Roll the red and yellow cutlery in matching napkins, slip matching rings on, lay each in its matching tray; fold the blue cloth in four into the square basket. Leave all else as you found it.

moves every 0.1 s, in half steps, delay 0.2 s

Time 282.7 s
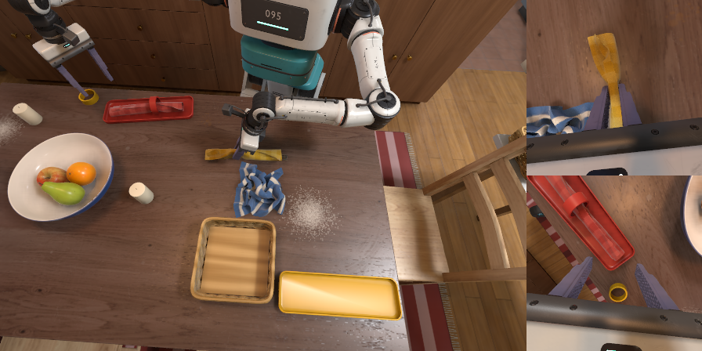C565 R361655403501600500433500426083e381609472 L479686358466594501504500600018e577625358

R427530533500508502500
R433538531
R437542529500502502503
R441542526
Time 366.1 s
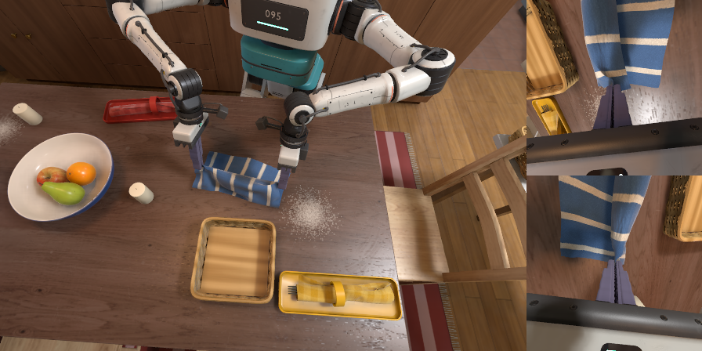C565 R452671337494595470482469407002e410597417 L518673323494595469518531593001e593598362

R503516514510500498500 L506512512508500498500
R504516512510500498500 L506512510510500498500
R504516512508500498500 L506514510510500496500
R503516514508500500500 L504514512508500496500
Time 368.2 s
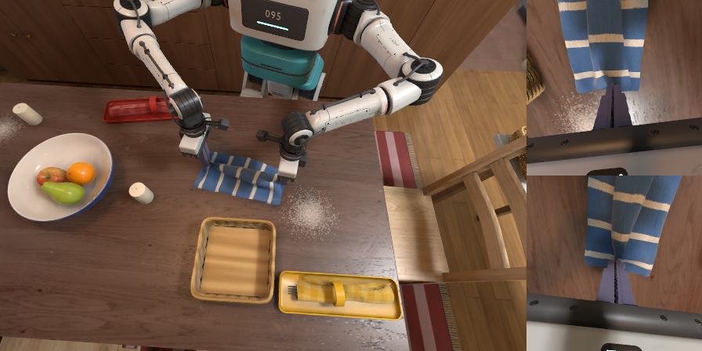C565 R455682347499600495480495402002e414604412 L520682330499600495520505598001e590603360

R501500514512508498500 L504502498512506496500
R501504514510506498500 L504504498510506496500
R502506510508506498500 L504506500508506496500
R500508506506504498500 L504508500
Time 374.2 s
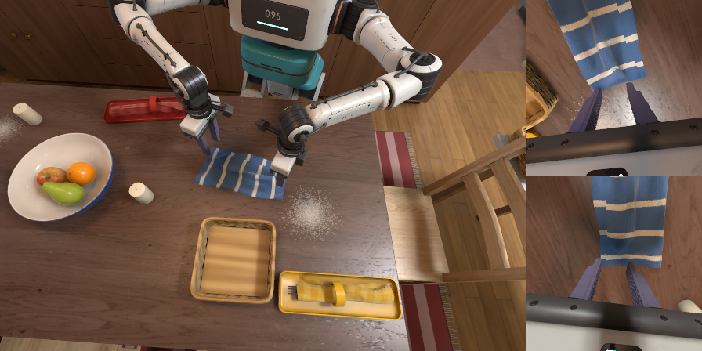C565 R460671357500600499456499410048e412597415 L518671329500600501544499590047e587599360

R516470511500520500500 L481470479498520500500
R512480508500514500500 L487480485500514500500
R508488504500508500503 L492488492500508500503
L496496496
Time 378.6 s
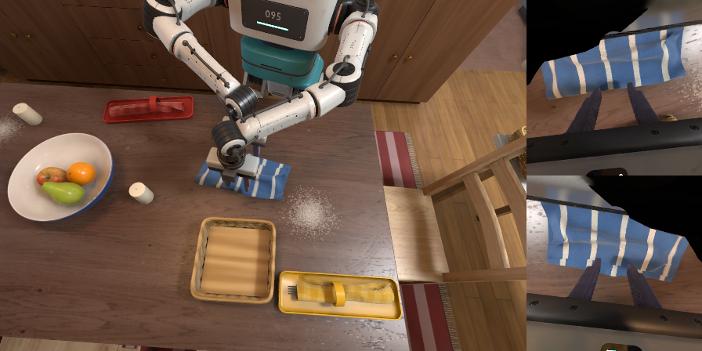C565 R489680350500600500403500523051e438596403 L483679324500600500597500477050e548608362

R500520498 L500520502
R500518498 L500518502
R500514500 L500514500
R500512500 L500512498
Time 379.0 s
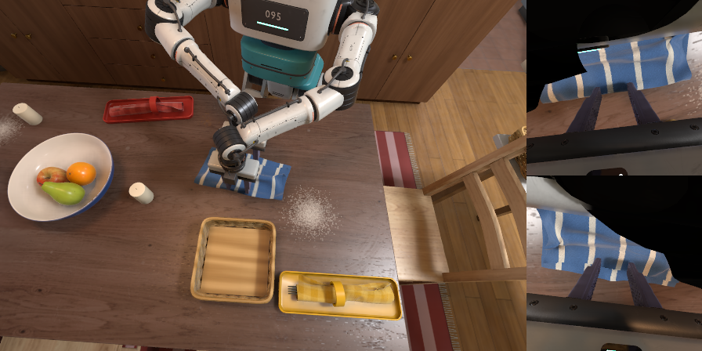C565 R489684349500600500403500523051e438599402 L483684325500600500597500477050e548611362

R500510500 L500512498
R500510498 L500510500500502500497
R500506500 L500506500500502500496
R500504500 L500504500500500500509
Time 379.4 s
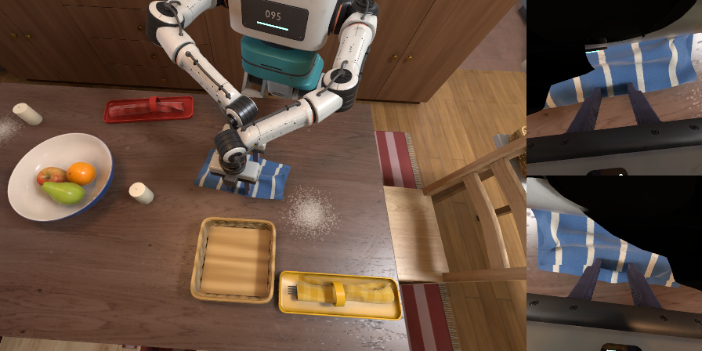C565 R489687349500600500403500523051e438601401 L483687324500600500597500477050e548613362

R500502500500500500497
R500502500500500500496
R500502500500500500508
hold
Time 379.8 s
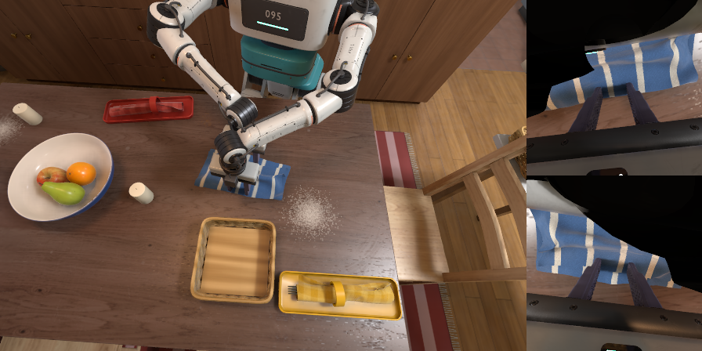C565 R489688349500600500403500523051e438601401 L483688324500600500597500477047e548613362

R500500500502500500503
hold
hold
hold
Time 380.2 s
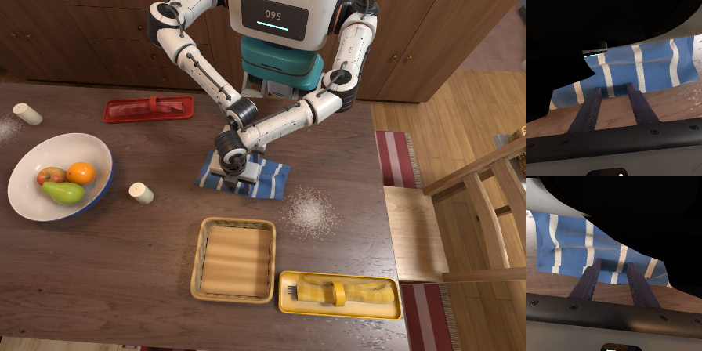C565 R489688349500600500403500523050e438601401 L483688324500600500597500477049e548613362

R500502502
hold
R502500506
R504502508
R504502510e496490504
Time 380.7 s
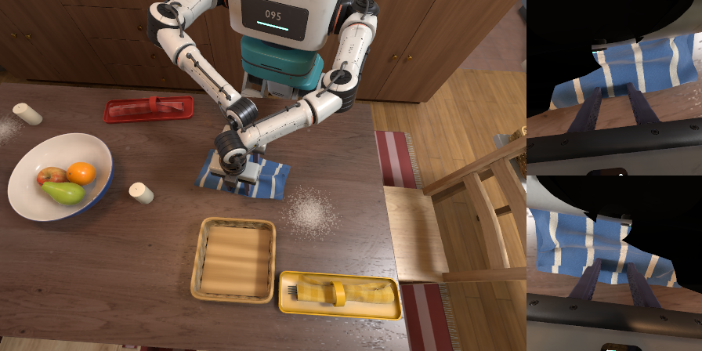C565 R489688349500600500403500523050e438601401 L483688324500600500597500477049e548613362

R502500512500500500500
R502502510
R502502508
hold
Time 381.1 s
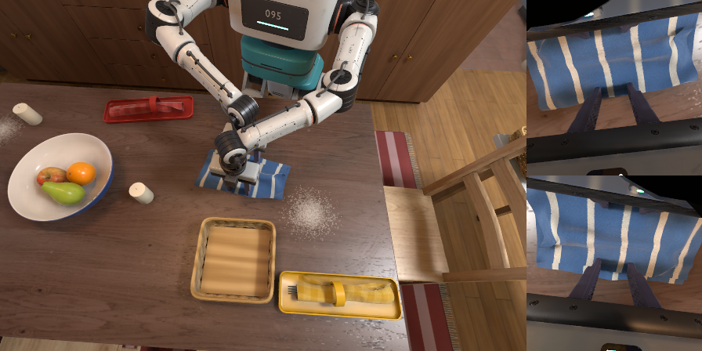C565 R489688351500600500403500523050e438600402 L483688324500600500597500477049e548613362

R500502504
hold
hold
hold
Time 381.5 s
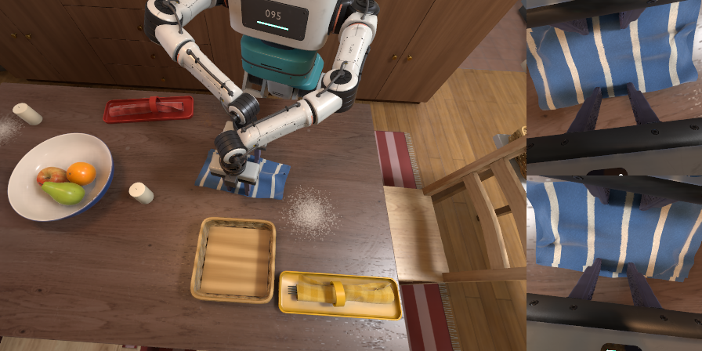C565 R490688353500600500403500523050e437599402 L483688324500600500597500477049e548613362

R500502500500500500495 L500502500500500500496
R500504500500500500490 L500504500500500500490
R500504500500500500490 L500504500500500500490
L500504500500500500490
L500504500500500500503
R500504500500500500497 L500504500500500500497
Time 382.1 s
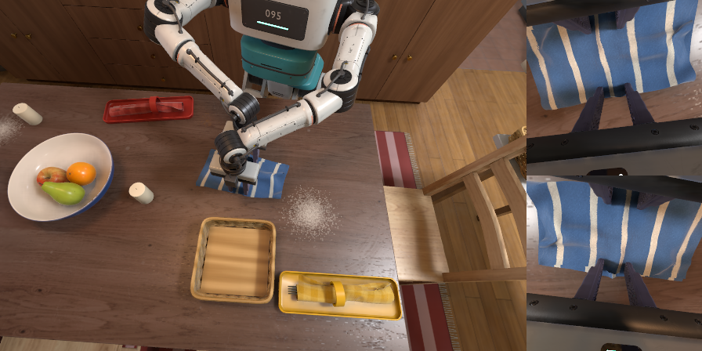C565 R490688353500600500403500523040e437599402 L483688325500600500597500477039e548613362

R500504500500500500508
hold
L500504500500500500496
L500504500500500500496
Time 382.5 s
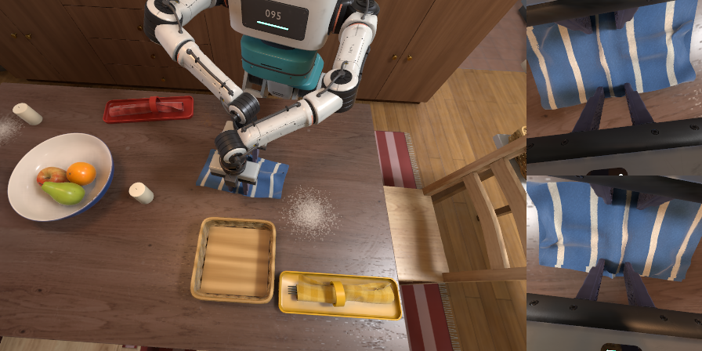C565 R490688353500600500403500523037e437599402 L483688325500600500597500477039e548613362

hold
R500504500500500500496 L500504500500500500497
hold
hold
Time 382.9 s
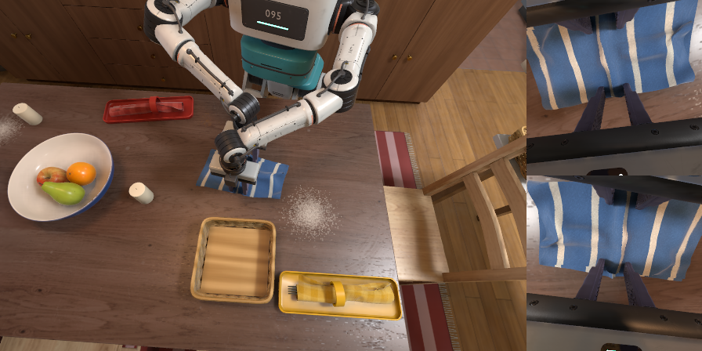C565 R490688353500600500403500523038e437599402 L483688325500600500597500477036e548613362

hold
L500504498502500500490
hold
L500504500500500500509
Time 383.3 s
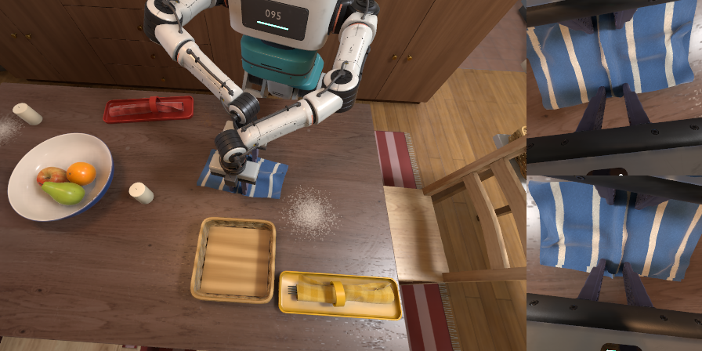C565 R490688353500600500403500523034e437599402 L483688325500600500597500477033e548613362

hold
hold
hold
hold
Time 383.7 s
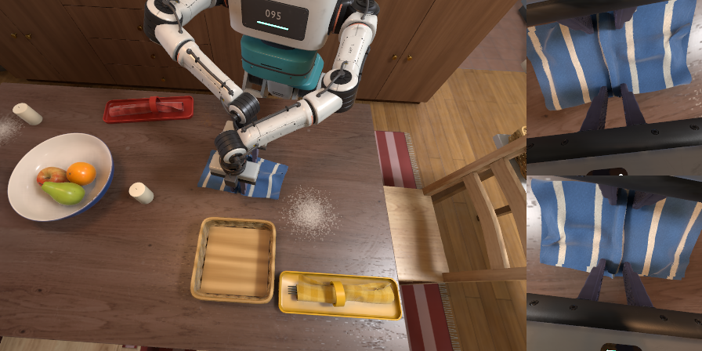C565 R490688353500600500403500523034e437599402 L483688325500600500597500477025e548613362

hold
R500504500500500500496 L500504500500500500496
hold
hold
hold
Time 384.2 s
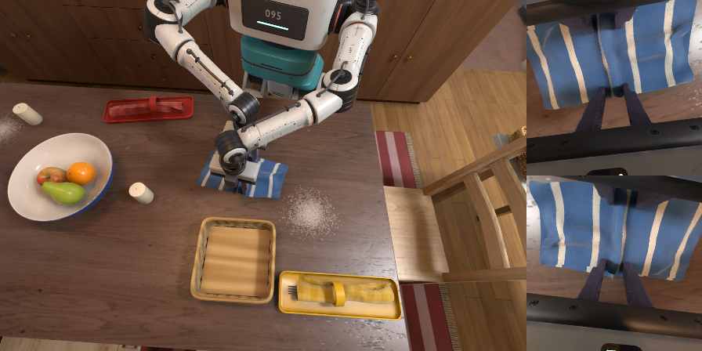C565 R490688353500600499403500523034e437599402 L483688325500600500597500477034e548613362

R500504500502500498496 L502504498500500500496
hold
R500504500500500500500
hold
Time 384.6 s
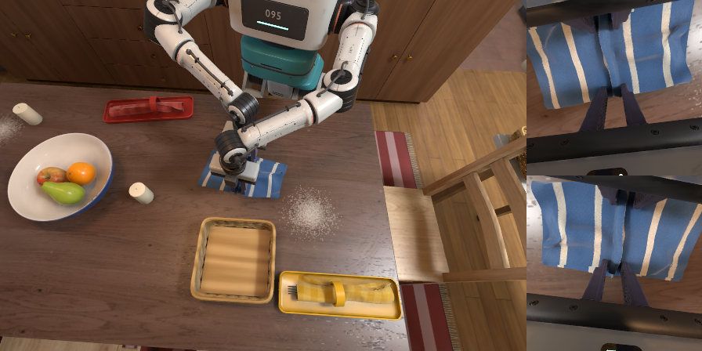C565 R490688353500600500403500523027e437599402 L483688325500600500597500477027e548613362

R500504500500500500497 L500504500500500500496
hold
hold
hold
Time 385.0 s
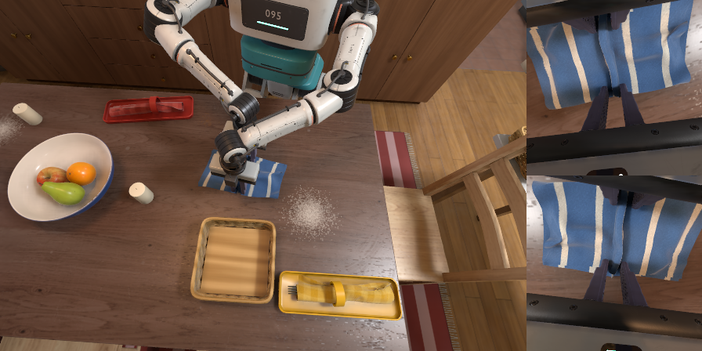C565 R490688353500600500403500523024e437599402 L483688325500600500597500476023e548613362

R500504500500500500495 L500504498500500500496
hold
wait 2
R500504500500500500496 L500504500500500500496
hold
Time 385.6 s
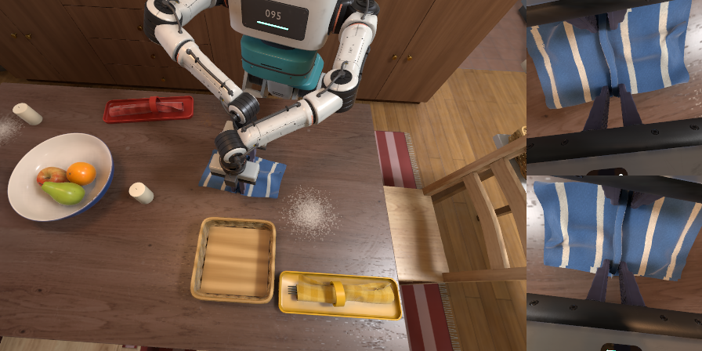C565 R490688353500600500403500523019e437599402 L483688325500600500597500476019e548613362

hold
hold
R500504498500500500496 L500504500500500500496
hold
hold
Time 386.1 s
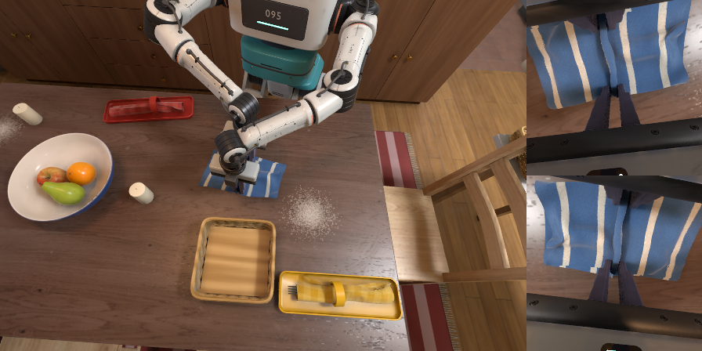C565 R490688353500600500403500523012e437599402 L483688325500600500597500476013e548613362

R500504500
R500504500500500500494 L500504498502500500494
R500504500500500500494 L500504498502500500494
R500504500500500500495
R500504500500500500495
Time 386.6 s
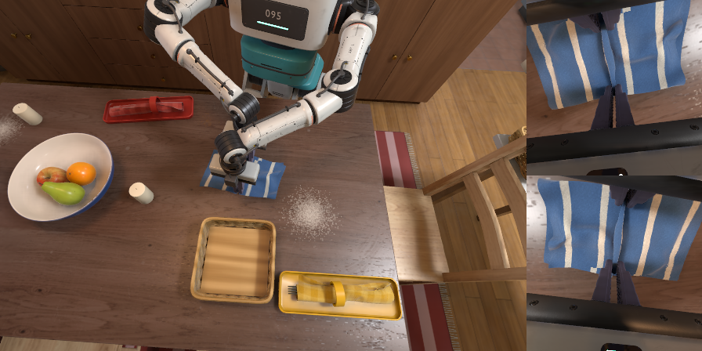C565 R490688353500600500403500523010e437599402 L483688325500600500597500476006e548613362

R500504500500500500495
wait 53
R500502500 L500500500
R500498500 L500498500
R500492500 L500492498
R502484498 L500484498498498500495
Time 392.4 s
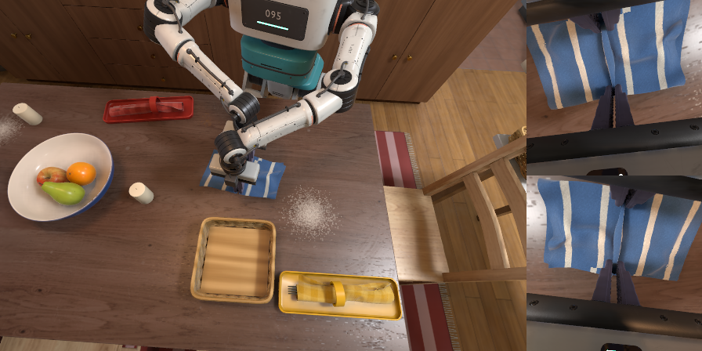C565 R490688353500600500403500523010e437599402 L483688325500600501597500476005e548613362

R500480498 L500478500
R500478500 L500478500500500500500
R500476500 L500478500
R500474500 L498476500
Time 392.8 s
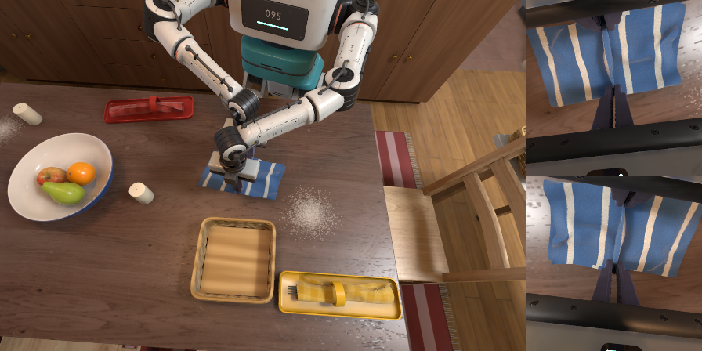C565 R490685353500600500403500523010e437598402 L483684325500600500597500477004e548611362

R500472500 L500470500
R500468500e502480504 L500466500e500478504
R500464500e502478506 L500464498e498476502
R500462500e500480506 L500462500e498480504
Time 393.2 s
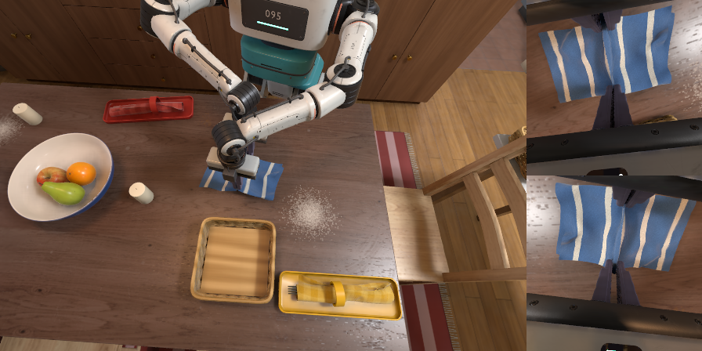C565 R490678353500600500403500523010e436595403 L483678325500600500597500477003e548609362

R500462500e500482506 L500462500e498480504
R500462500e502482506 L500462500
R500462500502500500500 L500462500
R502460500 L500462500
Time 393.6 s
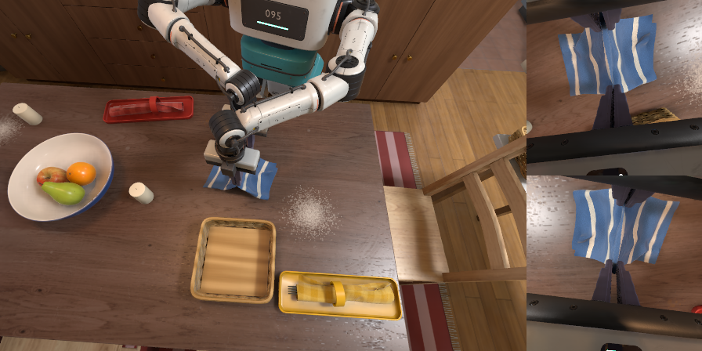C565 R490670353500600500403500523010e436591404 L483669324500600500597500477003e548604362

R500462500 L500462500
R500462500 L500462500
R500464502500498500500 L500464500
R498468502500496500500 L502466500500496500500
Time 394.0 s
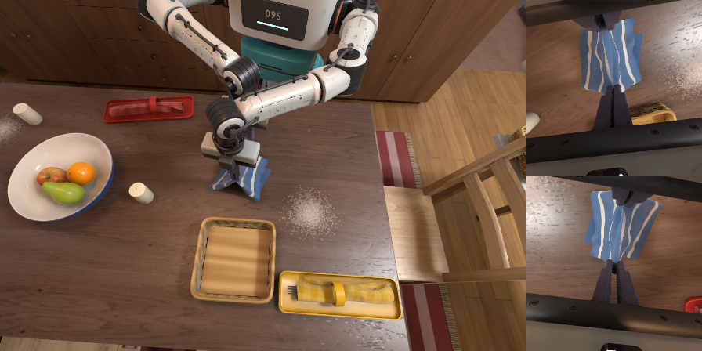C565 R490661353500600500403500523010e437587406 L483661324500600500597500477003e547600363

R494472500500492500500 L504472500500490502500
R492478500500488502500 L506480500500486502500
R492486500500484504500 L510486500500484502500
R490490500500480504500e502490504 L510488500500480504500
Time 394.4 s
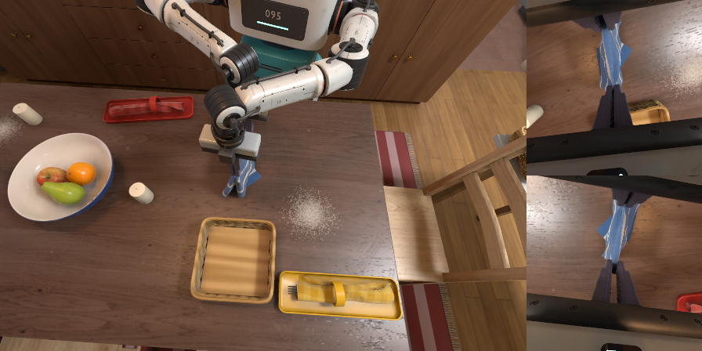C565 R489654353500600500402500518010e437584407 L484654325499600500598501482003e547597364

R490490500500478504500 L510490500502480504500
R490490500500478504500 L510490500502480502500
R488492500500480504500 L510492498500478502500e520488499
R488490500500480504500 L512490498500478504500
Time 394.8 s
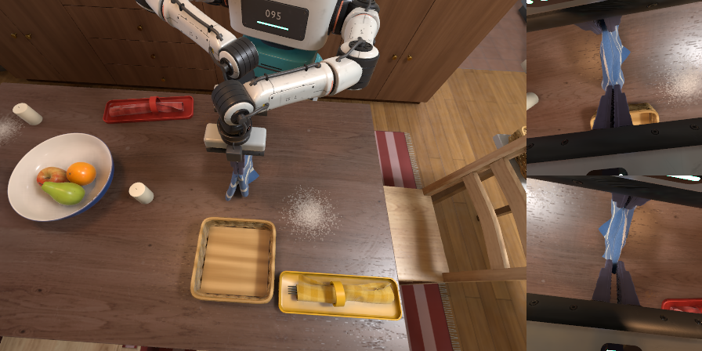C565 R487651353497600500400497503010e437583407 L486651325497600500600503497003e551595363

R490490500500478502500 L510490500500480504500
R490490500500478502500 L510490500500480504500
R490492500500480504500 L510492500500478502500
R492494498500480506500 L510492500500478502500
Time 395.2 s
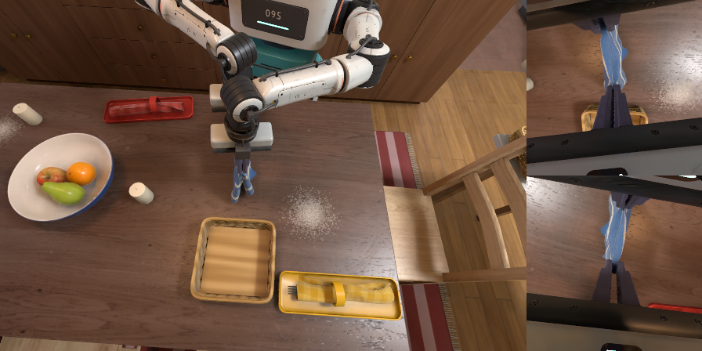C565 R484649353495600499401495486010e436582408 L488649325494600499599506513003e556593362

R492496494498480504500 L510494500500480504500
R490496492498480504500 L510496500498480506500
R490496490498480504500 L508498502498480504500
R494498490498480504500 L510498502498480504500
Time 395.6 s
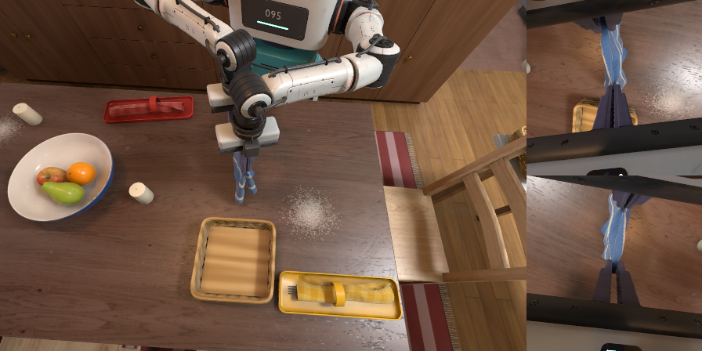C565 R482648352492600497405491471010e436582408 L490648325492600497595509529003e561592362

R492498490496480506500 L510498500498480504500
R492498490496480506500 L510496500498480504500e524490503
R492496492496480504500e500492504 L510496500498480504500
R492496492498478504500 L508498502498480504500
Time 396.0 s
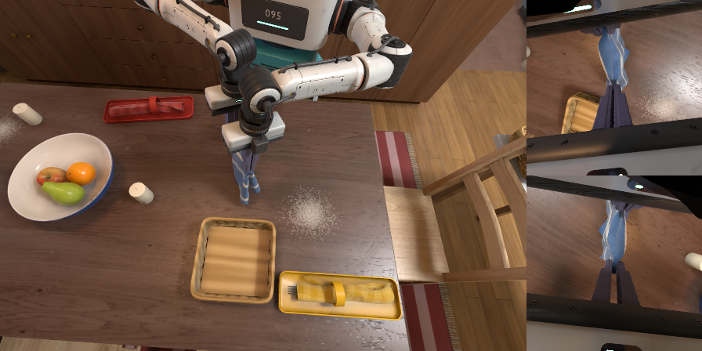C565 R481647349489599493411487457010e436582408 L493647325489599494589513543003e566592361

R492498490498478504500 L510498502498480504500
R492498488496480504500 L510498500496478504500
R492498490496480504500 L510498500496478504500
R492498492498480506500 L510496500498480504500
